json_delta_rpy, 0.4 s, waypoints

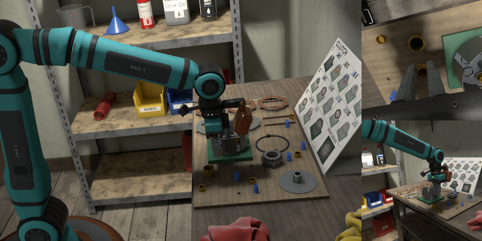R 633 -106 96, -1 -1 -100, 23 97 -1, 18. Camera 402 -1146 793, 12 87 -48, 97 -20 -13

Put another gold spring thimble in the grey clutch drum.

{"arm": {"position": {"x": 28.0, "y": 103.8, "z": 29.7}, "rotation": {"roll": 0.5, "pitch": 0.0, "yaw": 0.0}, "grip": 0.13}}
